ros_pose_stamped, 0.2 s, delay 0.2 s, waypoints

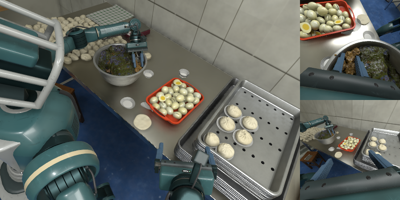R 329 -348 1184, 65 61 -45, 74 -66 17, 110. L 578 230 939, -17 -59 -79, -96 28 0, 31. Base. Camera 74 -454 1651, 45 47 -76, 82 -57 12
right_pose: {position: {x: 0.3292, y: -0.3475, z: 1.1835}, orientation: {x: -0.756, y: -0.388, z: -0.506, w: 0.147}}
right_gripper: {position: 0.1100}
left_pose: {position: {x: 0.5782, y: 0.2301, z: 0.9392}, orientation: {x: 0.566, y: -0.759, z: 0.194, w: 0.257}}
left_gripper: {position: 0.0313}
base: {forward: 0.0000, left: 0.0000, turn_left: 0.000}

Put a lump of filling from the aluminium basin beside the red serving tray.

right_pose: {position: {x: 0.3300, y: -0.3481, z: 1.1832}, orientation: {x: -0.756, y: -0.388, z: -0.505, w: 0.147}}
left_pose: {position: {x: 0.5778, y: 0.2258, z: 0.9352}, orientation: {x: 0.564, y: -0.760, z: 0.191, w: 0.260}}
left_gripper: {position: 0.0263}
base: {forward: -0.0002, left: -0.0003, turn_left: 0.000}
